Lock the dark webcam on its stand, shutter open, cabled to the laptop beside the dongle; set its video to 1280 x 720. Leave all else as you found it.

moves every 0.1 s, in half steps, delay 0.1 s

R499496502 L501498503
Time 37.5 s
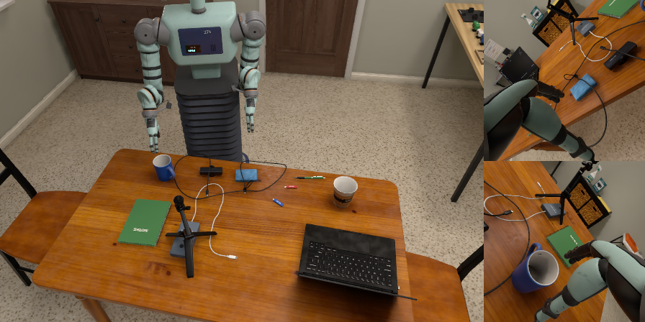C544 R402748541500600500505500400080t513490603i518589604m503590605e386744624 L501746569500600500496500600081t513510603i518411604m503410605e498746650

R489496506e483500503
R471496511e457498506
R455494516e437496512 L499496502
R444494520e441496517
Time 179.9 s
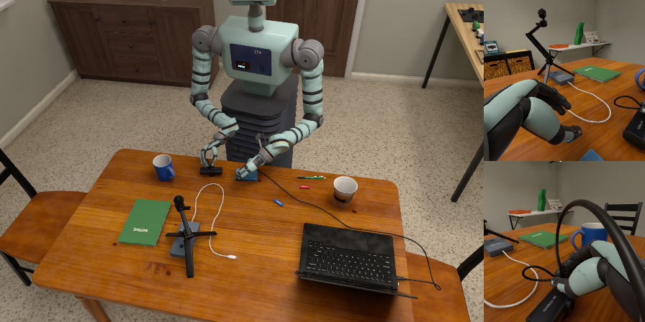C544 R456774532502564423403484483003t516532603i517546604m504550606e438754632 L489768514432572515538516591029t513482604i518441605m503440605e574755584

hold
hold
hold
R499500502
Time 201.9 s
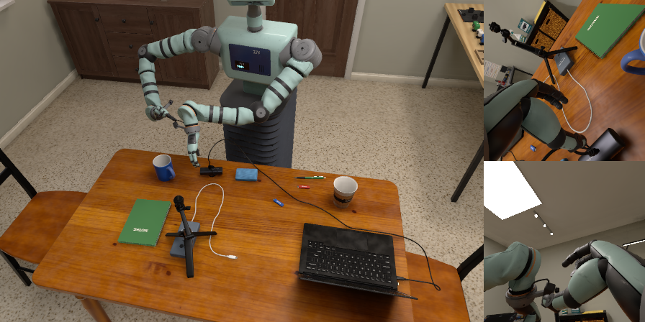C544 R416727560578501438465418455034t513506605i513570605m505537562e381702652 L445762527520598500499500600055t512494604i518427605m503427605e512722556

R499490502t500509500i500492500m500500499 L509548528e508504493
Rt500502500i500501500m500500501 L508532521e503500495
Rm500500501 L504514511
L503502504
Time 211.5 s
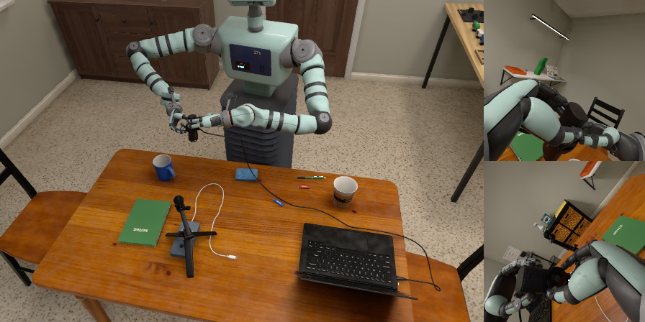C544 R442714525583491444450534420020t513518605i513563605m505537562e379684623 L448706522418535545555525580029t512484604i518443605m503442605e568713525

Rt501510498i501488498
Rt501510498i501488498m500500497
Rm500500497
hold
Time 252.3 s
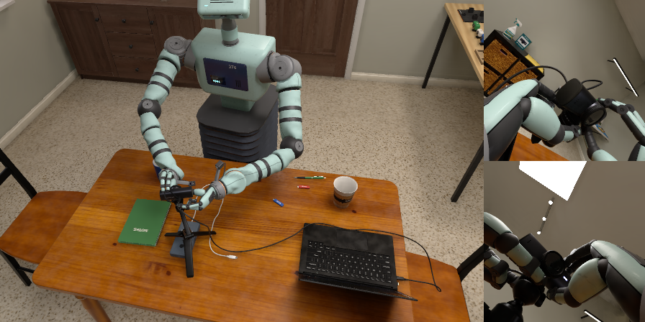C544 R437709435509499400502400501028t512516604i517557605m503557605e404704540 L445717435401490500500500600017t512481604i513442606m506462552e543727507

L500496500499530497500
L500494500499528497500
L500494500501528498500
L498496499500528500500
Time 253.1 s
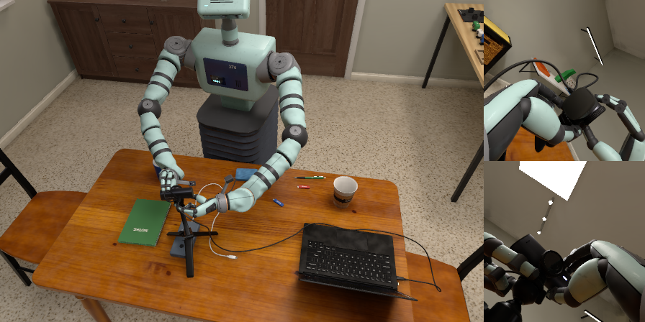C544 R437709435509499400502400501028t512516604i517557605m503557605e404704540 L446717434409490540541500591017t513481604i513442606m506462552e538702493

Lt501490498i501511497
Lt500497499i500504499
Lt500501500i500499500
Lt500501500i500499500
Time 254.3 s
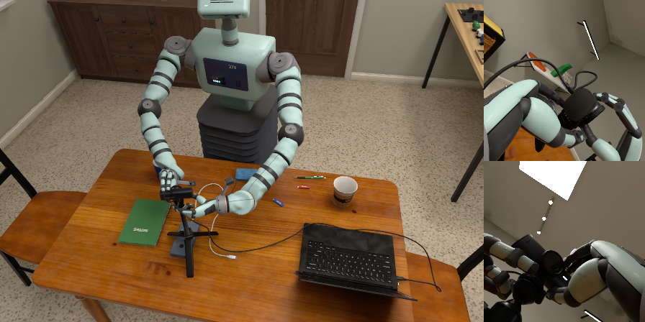C544 R437709435509499400502400501028t513516604i517557605m503557605e404704540 L446717435410491542543500590029t512489604i512432606m506463559e537701493

Lm500500503
hold
hold
L499496506499490502500
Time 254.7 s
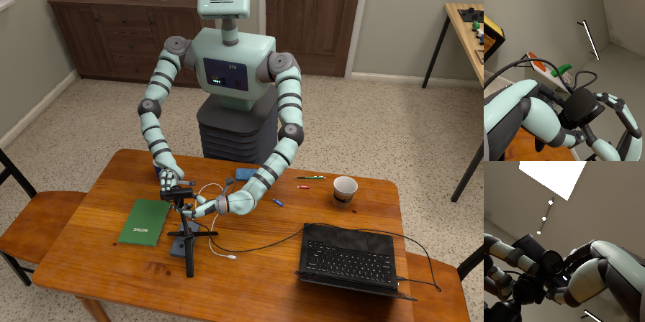C544 R437709435509499400502400501028t513516604i517557605m503557605e404704540 L446717435410491542543500590029t512489604i512432606m506463562e537701493

L501496507499478502500
L503496508500474500500
L501496507500474500500
L501496507500474500500
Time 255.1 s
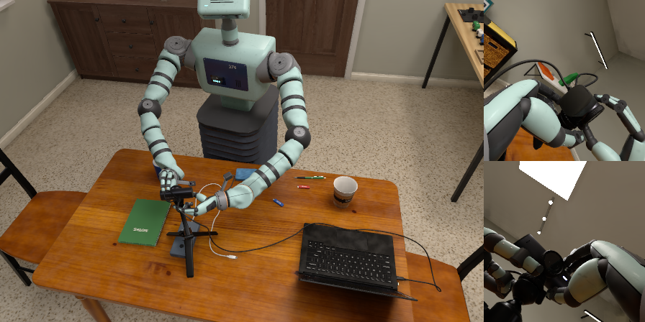C544 R437709435509499400502400501028t512516604i517557605m503557605e404704540 L446717435404490526526500597029t512489604i512432606m506463562e545707496

L501496507500476500500
L500496504500486500500
hold
hold
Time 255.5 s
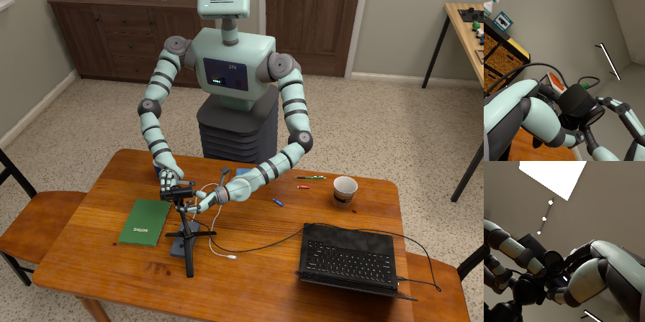C544 R437709435509499400502400501028t512516604i517557605m503557605e404704540 L446717435402491515515500599029t512489604i512432606m506463562e547714499

hold
hold
Lt500495500i500505500
hold
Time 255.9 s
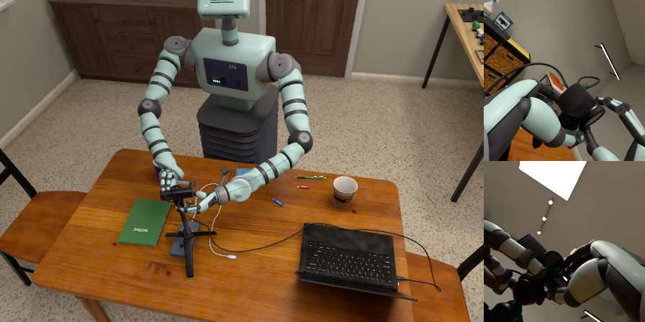C544 R437709435509499400502400501028t512516604i517557605m503557605e404704540 L446717435402490515515500599028t512488604i512433606m506463562e547714499

Lt500495500i500505500
Lt500496500i500506500
Lt500496500i500506500
Lt500496500i500507500
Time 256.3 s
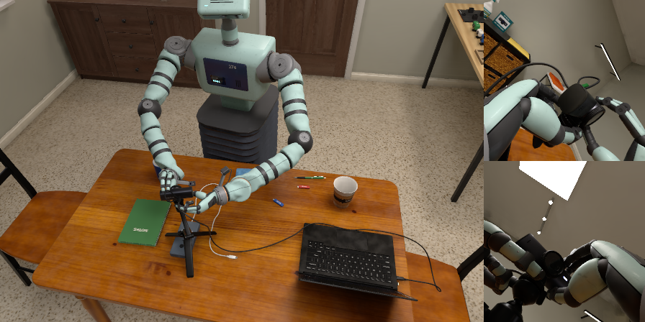C544 R437709435509499400502400501028t512516604i517557605m503557605e404704540 L446717435402490515515500599019t512483604i512440606m506463562e547714499

Lt500501500i500502499
L500496504t500496499i501507498
Lt501490498i502512497m500500497
Lt501486497i502515496
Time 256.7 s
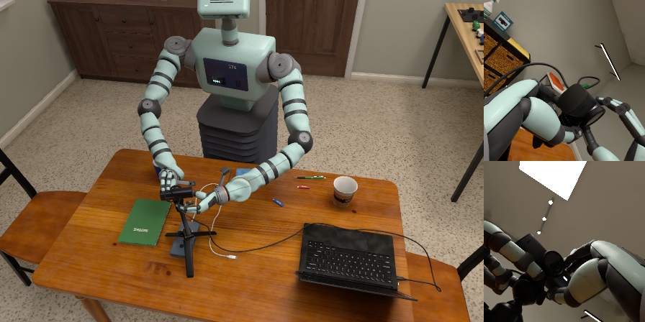C544 R437709435509499400502400501028t512516604i517557605m503557605e404704540 L446717435402490515515500599017t512482604i513441605m506463562e547714499

L500496504500504500500
L499496502500512500500i502515496m500500497
L499496502498516499500
L499496502498518499500m500500497
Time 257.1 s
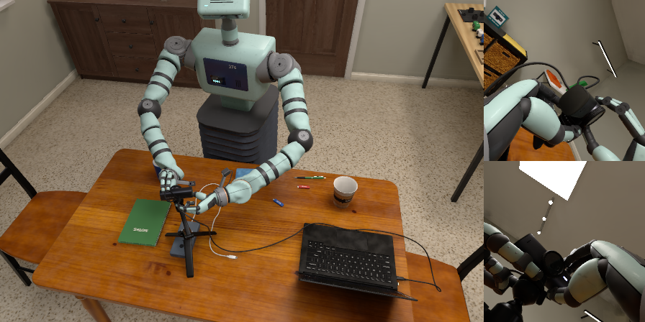C544 R437709435509499400502400501028t512516604i517557605m503557605e404704540 L446717435403490522522500598016t513481604i512442605m506463558e546709497

L499496502500520500500m500500497
L497496501500520500500
L497496501500520500500
L499496502500520500500m500500498
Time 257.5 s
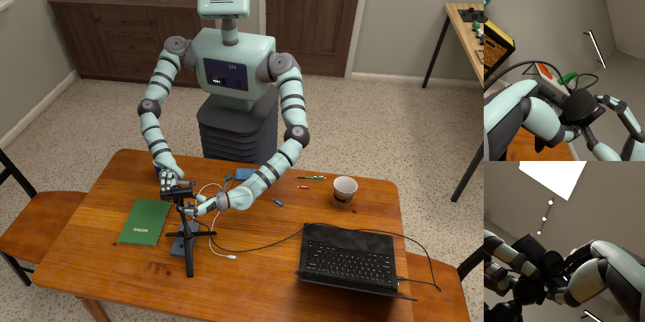C544 R437709436509499400502400501028t512516604i517557605m503557605e404704540 L446717434407490536536500593016t513481604i513442605m506463555e541703494

L498496504501516498500
hold
L500496504498502499500t501494499i501507499
Lt501500500i500501500m500500501
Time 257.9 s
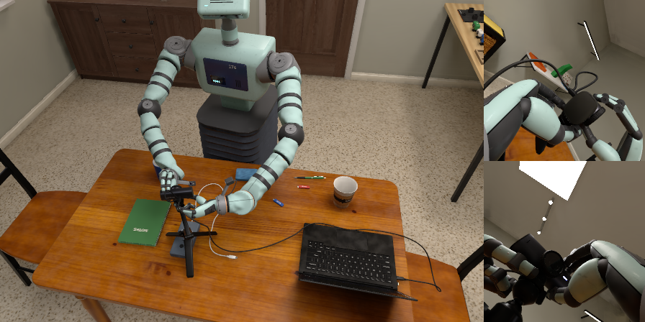C544 R437709436509499400502400501028t512516604i517557605m503557605e404704540 L446717434410491542542500591017t513482604i513442605m506463553e537701493

Lt500501500i500499500
L497496505t500502500i500499500
Lt500502500i500498500
Lt500503500i500498500
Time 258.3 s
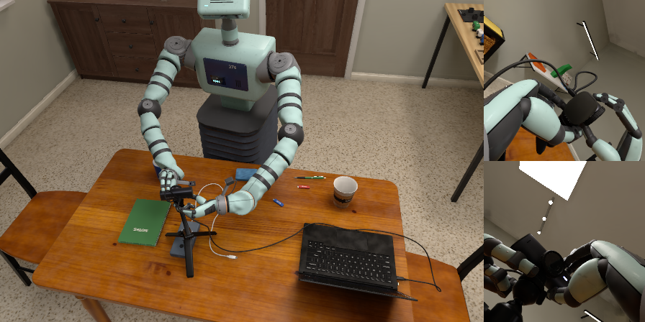C544 R437709435509499400502400501028t512516604i517557605m503557605e404704540 L445717435410491542543500590020t513484604i512439605m506463554e537701493

Lt500506500i500493500m500500503
Lt500505500m500500505
Lt500503500m500501506
hold
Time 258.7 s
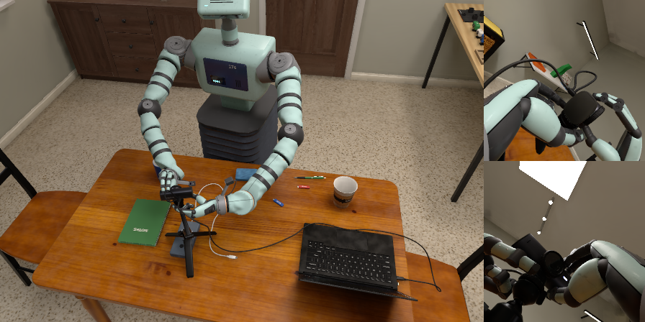C544 R437709435509499400502400501028t512516604i517557605m503557605e404704540 L445717435410491542543500590028t513489604i512433605m506463559e537701493

Lm499500503
hold
hold
Lm500500501
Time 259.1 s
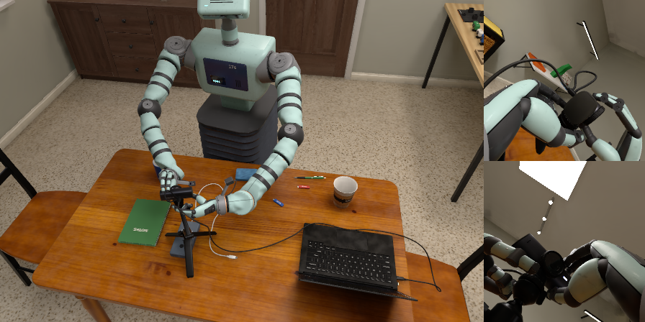C544 R437709435509499400502400501028t512516604i517557605m503557605e404704540 L445717435410491542543500590028t513489604i512433605m505463562e537701493

hold
hold
L520498500500486500500
L540500499500472500500
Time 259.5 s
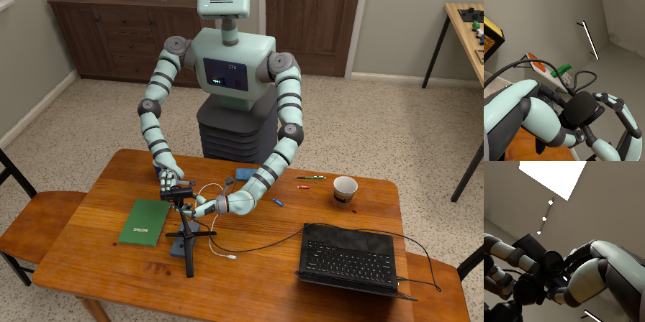C544 R437709435509499400502400501028t512516604i517557605m503557605e404704540 L447717434408491539539500592028t513489604i512433605m505464562e540702493

L554498503500466500500
Rt503526493i500485496m501491497 L558498507499464502500
Rt501509499i500495499m500497499 L563498512498466499500
Rt500499500i500501500m500501500 L561498515498468495500
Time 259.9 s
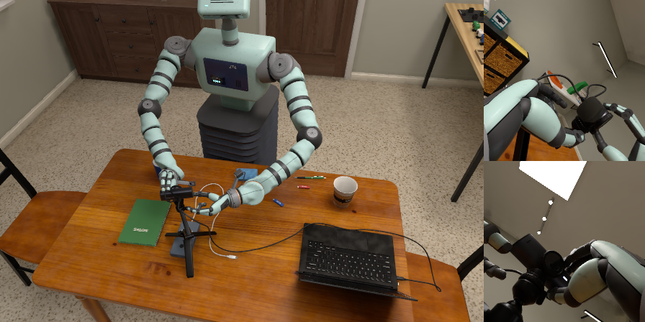C544 R437709435509499400502400501029t512515605i518557605m504558605e404704540 L459718434401492513513500599028t513489604i512433605m505464562e558712501

Rt500499500 L548498520494478484500
Rt500499500i500502500m500502500 L535502525491490472500
Rt500499500i500502500m500502500 L527504526490498464500
Rt501496499i500506500m500506500 L526504525490500464500
